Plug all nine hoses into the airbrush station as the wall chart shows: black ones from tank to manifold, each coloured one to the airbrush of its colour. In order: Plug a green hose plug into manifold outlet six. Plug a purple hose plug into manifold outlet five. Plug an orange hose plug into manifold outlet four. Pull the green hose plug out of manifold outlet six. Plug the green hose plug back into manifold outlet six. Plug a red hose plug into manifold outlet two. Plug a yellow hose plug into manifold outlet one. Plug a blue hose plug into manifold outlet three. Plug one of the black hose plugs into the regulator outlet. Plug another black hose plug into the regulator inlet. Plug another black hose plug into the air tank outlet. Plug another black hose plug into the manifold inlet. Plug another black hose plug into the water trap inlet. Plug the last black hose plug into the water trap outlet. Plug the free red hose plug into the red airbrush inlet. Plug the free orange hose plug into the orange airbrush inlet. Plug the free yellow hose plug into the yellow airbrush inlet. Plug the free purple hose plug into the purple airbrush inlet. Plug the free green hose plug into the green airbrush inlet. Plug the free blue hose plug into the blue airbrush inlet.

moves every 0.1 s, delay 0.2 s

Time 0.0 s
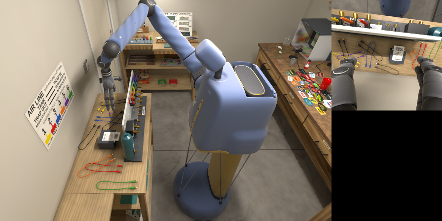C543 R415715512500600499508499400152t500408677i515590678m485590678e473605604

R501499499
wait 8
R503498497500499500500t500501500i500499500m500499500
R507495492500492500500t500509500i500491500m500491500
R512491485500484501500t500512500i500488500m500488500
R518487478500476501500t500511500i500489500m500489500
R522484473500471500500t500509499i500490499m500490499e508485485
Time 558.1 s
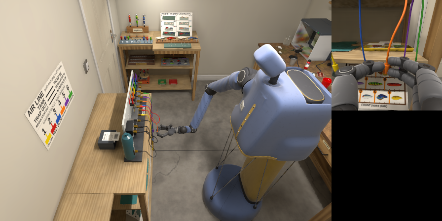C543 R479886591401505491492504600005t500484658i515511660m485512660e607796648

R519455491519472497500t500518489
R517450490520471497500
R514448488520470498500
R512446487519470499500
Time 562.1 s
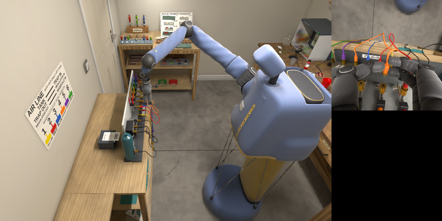C543 R466758553500600499512499401005t500485658i515511660m485512660e541651630

R488498499500499503500e500491494
R489498499e496498494
R491498499e496502496
R493499499499500501500e497503498
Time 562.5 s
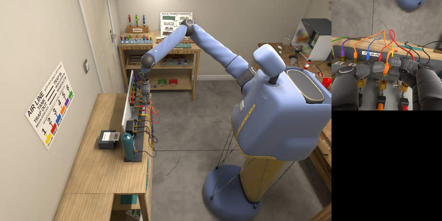C543 R463758553497600498513499401005t500485658i515511660m485512660e541647628

R496499499496500501500
R497498500493500500500
R499498500491500500500
R499499499491500500500
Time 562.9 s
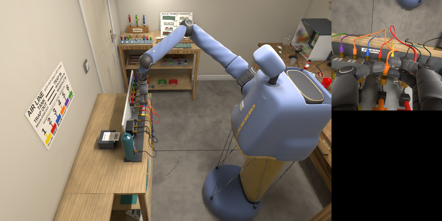C543 R459758553496600496513497401005t500485658i515511660m485512660e541648628

R500499499493500500500
hold
hold
hold
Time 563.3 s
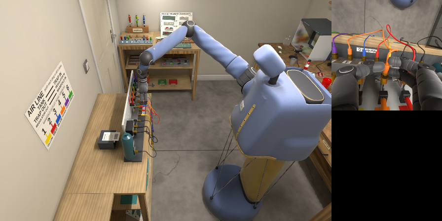C543 R459758553497599485513485402005t500485658i515511660m485512660e544652634

R500498499501500500500
R500497499
R498498499501500500500
R496498499
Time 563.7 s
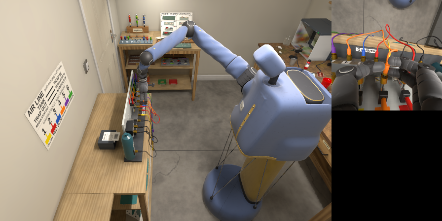C543 R459758553497599485513485402005t500485658i515511660m485513660e544652634

R494498499
R494498499501500500500
R495498499504498500500
R495498499508497499500
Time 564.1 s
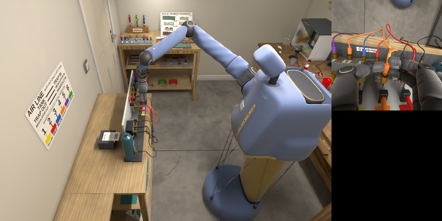C543 R458758553497599485513486402005t500485658i515511660m485513660e543652633

R497498498510499499500
R498497497509502500500
R499498498502504502500
R499498498496505503500
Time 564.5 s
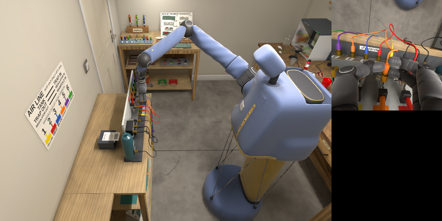C543 R457758553498600494515495401005t500485658i515511660m485512660e540649627

R499498500493501501500
R499498500494498499500
R500498499497498499500e501502503
R501498498
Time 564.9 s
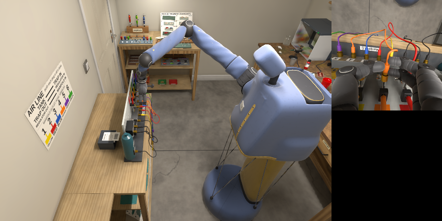C543 R457758553495600492511492401005t500485658i515511660m485513660e541651630

hold
hold
Ri500485492m500484491
R500498499500500501500t500512492i500491494m500489494
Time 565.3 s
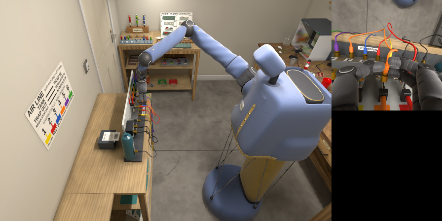C543 R457758553496599489513490401005t500485658i515511660m485513660e542650631

Rt500502497i500501498m500500497
Rt500494500i500508500m500507499
Rt500493501i500509501m500508500
Rt500493501i500509501m500508501
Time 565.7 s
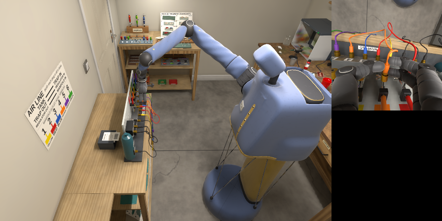C543 R457758553495599489513490401007t500484658i515513659m485514660e542651631

Rt500497501i500504501m500504501
R503497499i500501500m500501500
R510489499t500501500
R519482498m500499500
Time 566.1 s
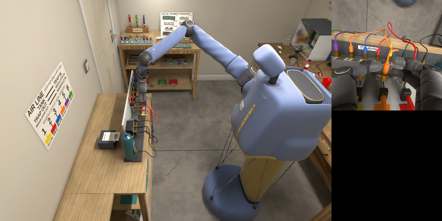C543 R457758553495599489513490401022t500477659i515521660m485521660e542651631

R536481498
R550485498e525496523
R560495500495502498500e534508536
R561508500488505496500e540527548
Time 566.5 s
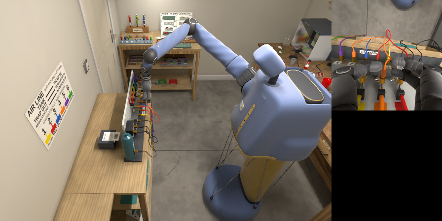C543 R467752553495599489513490401020t500478659i515521660m485521660e547649636

R552525501482509494500e542546554
R541537501478512492500e542556552
R530546499476515490500
R523552498476518489500
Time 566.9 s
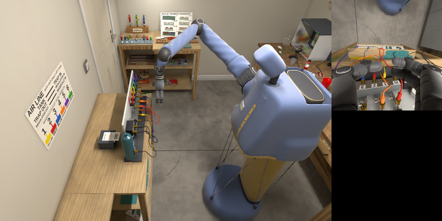C543 R490758554498596472503472404020t500478659i515521660m485521660e563657654

R517556498476520489500e538562533
R512556499477521489500e537552528
R509554499478520489500e531546520
R507552499480519490500e526541515
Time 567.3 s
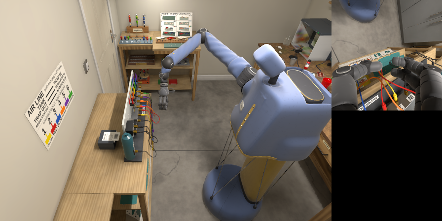C543 R498780553502582443473445421020t500478659i515521660m485520660e577682671

R506552500481519490500e523539513
R505550501483519491500e520536508
R505550502484519492500e516535507
R504549502485519492500e512534504
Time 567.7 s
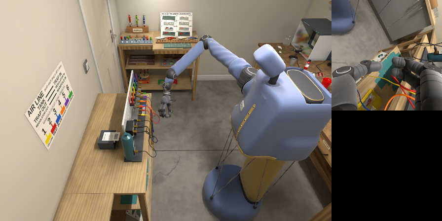C543 R501801552496564424445435448020t500478659i515521660m485520660e586698677

R502548503486519493500e509532502
R500547504487519494500e506532500
R499547505487518495500e502532498
R499545506488518495500e499532496
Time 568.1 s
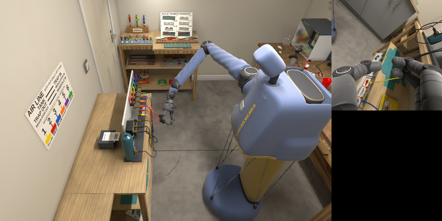C543 R501821553482549415427436478020t500478659i515521660m485520660e591711679

R498544506488519495500e498536494
R497543506489519496500e497539492
R496542507489519497500e495540490
R495543507489519497500
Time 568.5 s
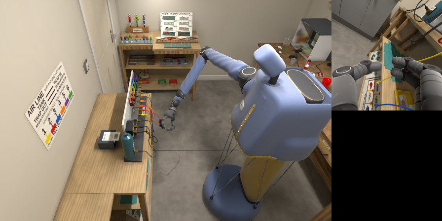C543 R499839555465537414419442508020t500478659i515521660m485520660e590724677

R495542508489519498500
R494541508489520499500
R494541507488521499500e499554480
R494541506488522499500e498558475
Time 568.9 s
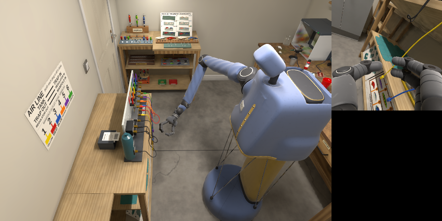C543 R495856558446527420422449536020t500478659i515521660m485520660e588740673

R493540506488522499500e501560472
R493541506487523499500e505565468
R492542505486525500500e508570462
R491543504485527500500e511573455
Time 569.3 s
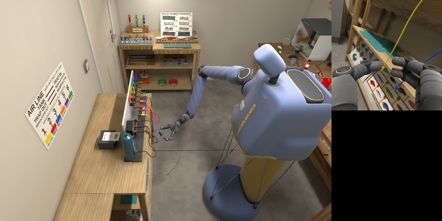C543 R491873562425516435435461565020t500478659i515521660m485520660e588762664

R490542503483529500500e514575447
R489542502482530500500e516574440
R489537499484528501500e520568439
R490528498486525501500e525558445
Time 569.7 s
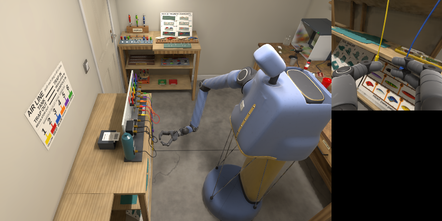C543 R485890564407505464463480591020t500478659i515521660m485520660e592789647

R493521498489520500500e525545455
R496514499493514500500e516530467
R498507500497508500500
hold
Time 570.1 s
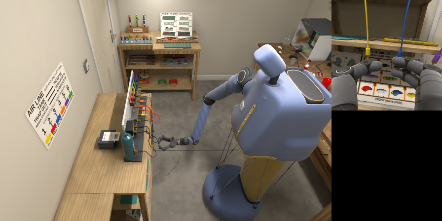C543 R481901565400501492492499600020t500478659i515521660m485520660e601812626

hold
hold
R498495490499500501500t500497500i500503500m500503500
R496491480e504507490
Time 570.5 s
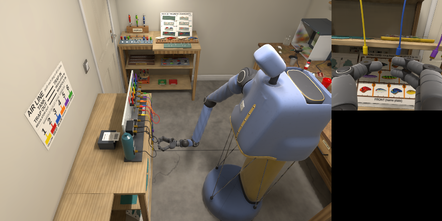C543 R481903565400501496496500600020t500478659i515521660m485520660e603816622

R494487471498501502500e507511486
R494486471498501502500
R488486471498500503500
R483488477498500502500
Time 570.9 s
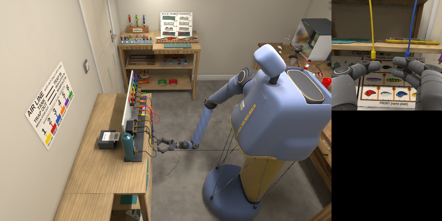C543 R479899556400499497497503600025t500475659i515523660m485523660e605818619

R480492485
R480495493500500501500
R484497498
R489498498e491498496
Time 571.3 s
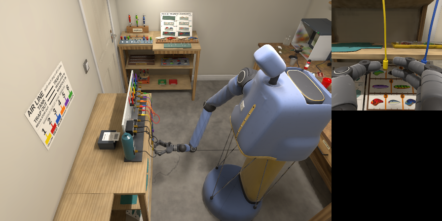C543 R472895548400497497497505600026t500475659i515524660m485523660e602821612

R494498499
hold
hold
R501498500
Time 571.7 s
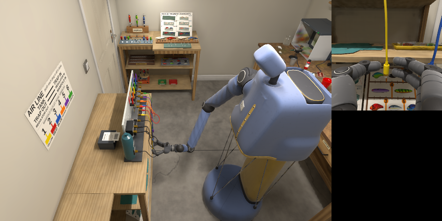C543 R467895547400496497497504600026t500475659i515524660m485523660e598821610

hold
hold
hold
R501498500
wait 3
Rt500507500i500495500m500495500
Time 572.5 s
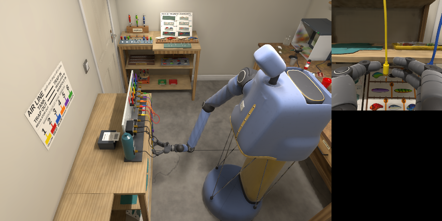C543 R468895548400497497497504600026t500475659i515524660m485523660e599821610

hold
Ri500495500m500495500
Rt500503500i500495500m500495500
Rt500502500i500495500m500495500
Rt500502500i500495500m500495500
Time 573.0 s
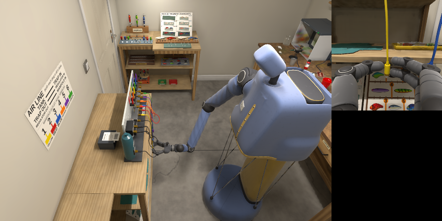C543 R468895548400497497497504600015t500481659i515519660m485519660e599821610

Rt500504500i500495500m500495500
Rt500499499i500495500m500500499
Ri500494499m500501499
Rt500502498i500498499m500497499
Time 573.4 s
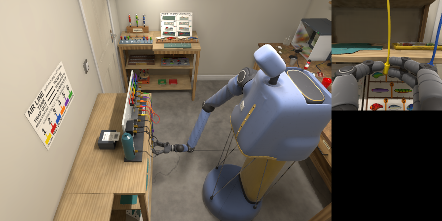C543 R468895548400497497497504600008t500483660i515514661m485514661e599821610

Rt500505498i500498498m500495499
hold
hold
hold
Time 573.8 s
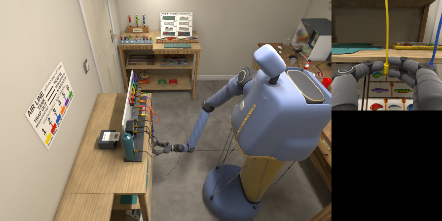C543 R468895548400497497497504600007t500483659i515512660m485514660e599821610

hold
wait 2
R510494500500501500500t500508496i500495497m500493497
R521487500500500500500t500514492i500490494m500488494
R532478501503495500500t500518489i500486492m500485491e513484535
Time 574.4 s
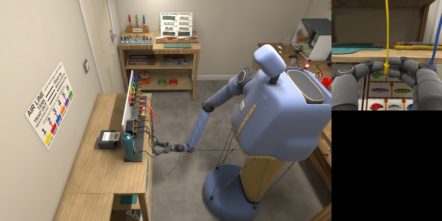C543 R468895548400497497497504600007t500483659i515512660m485514661e599821610

R536470504506489499500m500484491
R532467506510483499500t500517489i500486492
R524467506514479500500
R520466507516476501500
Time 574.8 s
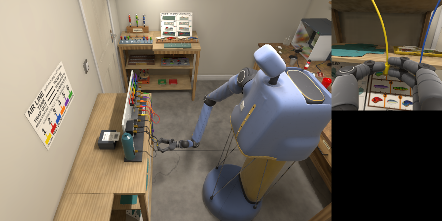C543 R481885549401499488488499599004t500486658i515511659m485513660e603814624

R518464507517475501500
R516461508518474501500
R513458509519473501500
R512455510519472502500
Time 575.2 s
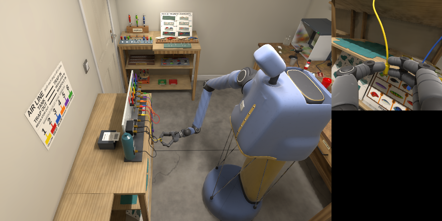C543 R489871551409504458458476588004t500486658i515511659m485513660e602792650

R511454510519473502500
R509454510518474503500e500427534
R508454509518475503500e502433527
R506454509517477503500e506440522
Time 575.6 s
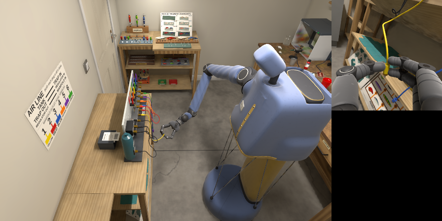C543 R494854554429517432433454558004t500486658i515511659m485513660e601761669

R506454508517478503500e508447518
R505452508516478504500
R503451509516478505500
R501449509517478505500
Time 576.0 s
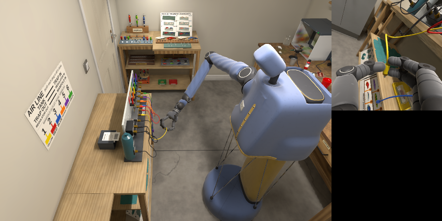C543 R498836557451532419424439523004t500486658i515511659m485513660e603736679

R500448508517478506500
R499447507517478507500
R498446507518478507500
R495444507519478507500e484476498
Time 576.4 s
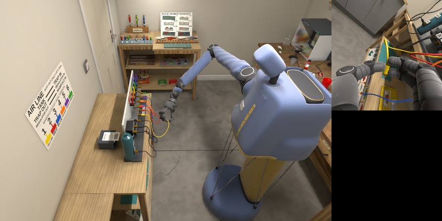C543 R499816561471547417429431486004t500486658i515511659m485513660e607721683

R494444507520478508500e477476496
R493444506521477508500e468476493
R493446505522477507500
R492445505523478507500
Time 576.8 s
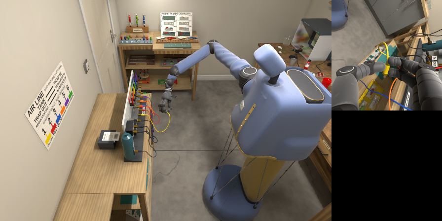C543 R498795564487565425448431449004t500486658i515511659m485513660e603711683

R490445505525478507500
R489445504526477507500
R488456502523481505500e448463474
R490470501517487502500e460470478
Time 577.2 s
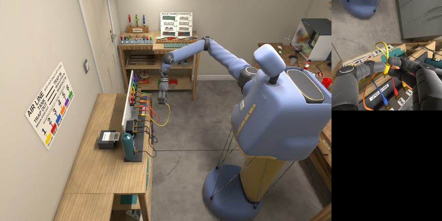C543 R495773567497585447477448418004t500486658i515511659m485513660e588701678

R491479501513492500500
R491482502512493500500
R491482500512493501500e474474481
R489483499512493501500e477463480
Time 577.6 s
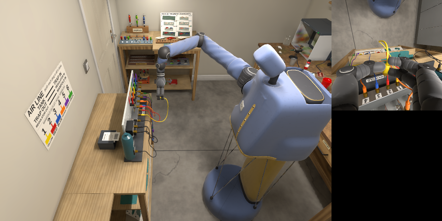C543 R491762569501594467494467406004t500486658i515511659m485513660e572689669

R484487498514493500500e471451470
R478493498516493498500e464445460
R474497498517493498500e461445451
R470499498514495498500e466452452
